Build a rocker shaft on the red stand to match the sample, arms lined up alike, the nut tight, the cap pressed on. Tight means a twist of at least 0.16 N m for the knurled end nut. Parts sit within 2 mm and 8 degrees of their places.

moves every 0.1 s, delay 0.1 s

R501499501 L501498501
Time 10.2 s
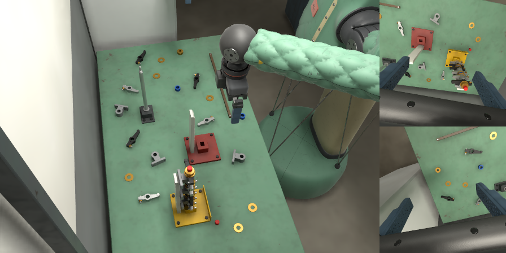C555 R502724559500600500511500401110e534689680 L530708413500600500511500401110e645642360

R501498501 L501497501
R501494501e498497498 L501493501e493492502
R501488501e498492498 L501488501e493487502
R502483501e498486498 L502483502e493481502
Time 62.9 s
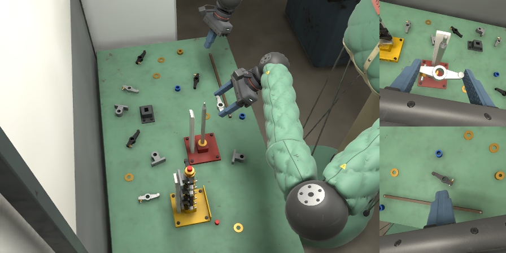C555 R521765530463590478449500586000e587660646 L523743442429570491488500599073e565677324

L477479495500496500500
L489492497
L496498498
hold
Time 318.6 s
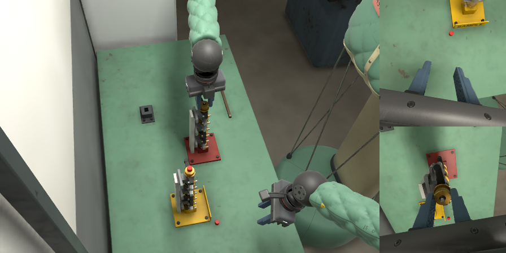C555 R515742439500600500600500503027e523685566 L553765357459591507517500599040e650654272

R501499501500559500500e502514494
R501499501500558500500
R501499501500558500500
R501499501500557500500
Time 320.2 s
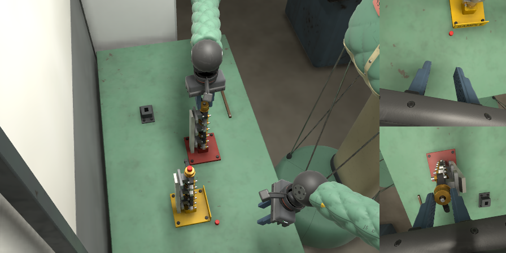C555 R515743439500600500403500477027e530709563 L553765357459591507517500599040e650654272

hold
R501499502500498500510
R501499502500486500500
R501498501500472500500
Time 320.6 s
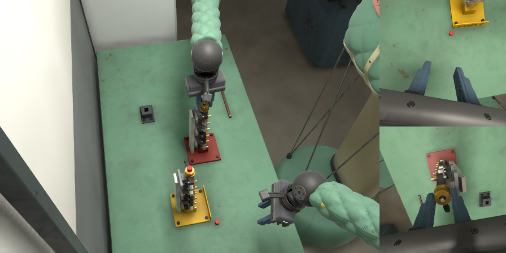C555 R515743439500600500403500475032e530709563 L553765357459591507517500599040e650654272

R501498501500458500500e493485499
R501498501500448500500
R501498502500442500500
R501498501500442500500e493482499
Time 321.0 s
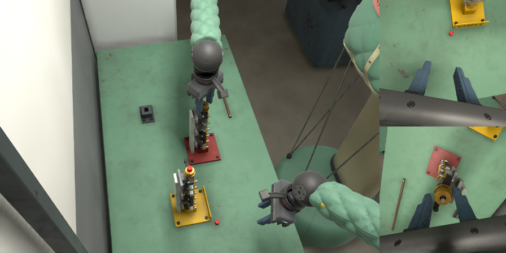C555 R515743439500600500446500416037e527702564 L553765357459591507517500599040e650654272

R500498501500441500500
R501498501500442500500
R501499501500442499500
R501499501500443499500e494484497
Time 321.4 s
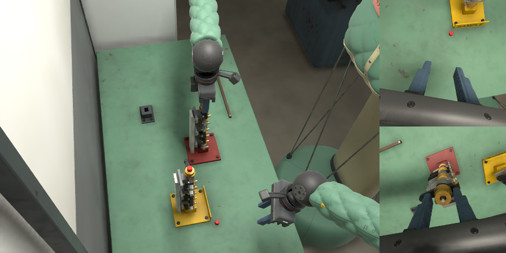C555 R515743439500600500526500404037e525695565 L553765357459591507517500599040e650654272

R501498501500442500500
R501498502500443500500
R501499502500442500500
R501499501500442500500e496488498
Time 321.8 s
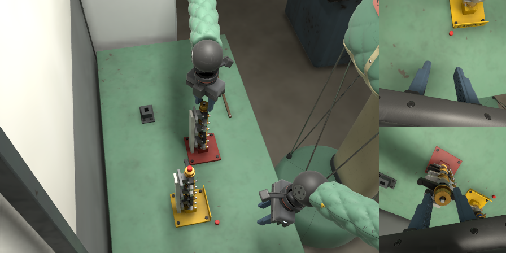C555 R515743439500600500584500446037e524690565 L553765357459591507517500599040e650654272

R501498501500442500500
R501498501500441500500
R501499501500442500500e496488496
R501499501500443500500
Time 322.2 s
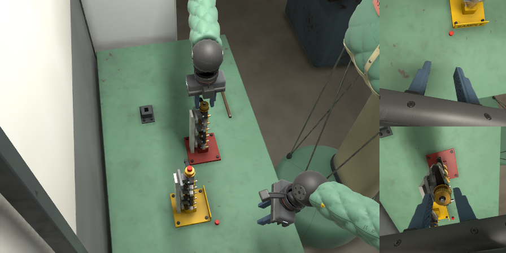C555 R515743439500600500593500536037e522683565 L553765357459591507517500599040e650654272

R500498502500442500500
R501498501500443500500e497490497
R501498501500441500500
R501498501500441500500
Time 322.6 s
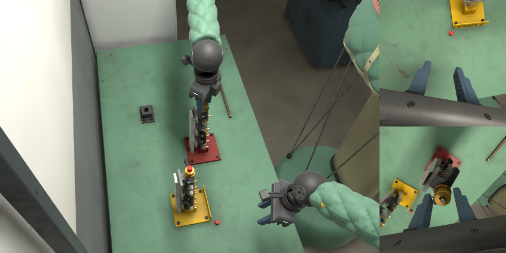C555 R515742439500600500535500594037e521678565 L553765357459591507517500599040e650654272

R501499501500442500500e497491496
R501499501500441500500
R501498502500441500500
R501498502500443500500e497490494
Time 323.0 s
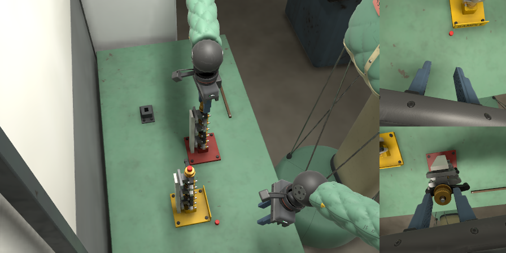C555 R515742439500600500453500589037e520673565 L553765357459591507517500599040e650654272

R501499501500444500500
R501498501500449500500
R501499501500460500492
R501499501500486500500
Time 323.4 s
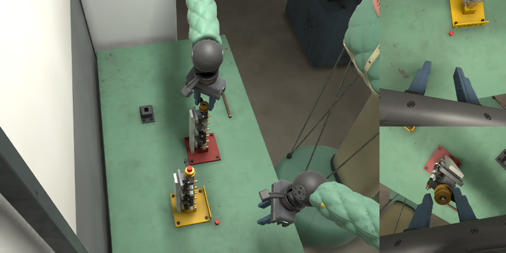C555 R515743439500600500407500536037e520670564 L553765357459591507517500599040e650654272

R501499501500515500500
R501499502500538500492e500507497
R501499502499551500500
R501499501499557500500
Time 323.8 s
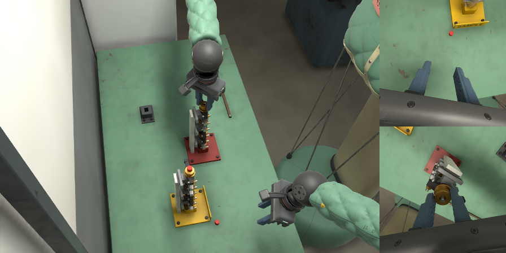C555 R515743439500600500430500572027e520672565 L553765357459591507517500599040e650654272

R501499501500559500500e500510495
R501499501500558500492
R501499501500557500500
R501499502500559500500
